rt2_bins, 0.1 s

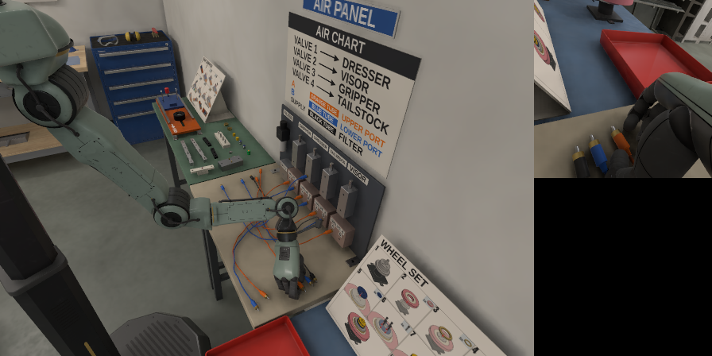R 405 -481 -2, 12 -28 -95, -92 -38 0, 16, tips 22 31 129, 23 81 131, 8 52 90, -13 49 79. Base. Camera -123 -789 889, 61 52 -60, 65 -76 1

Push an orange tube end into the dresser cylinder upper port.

0 128 128 128 128 128 128 218 128 128 128 128 128 128 128 128 128 128 128 128 128 128 128
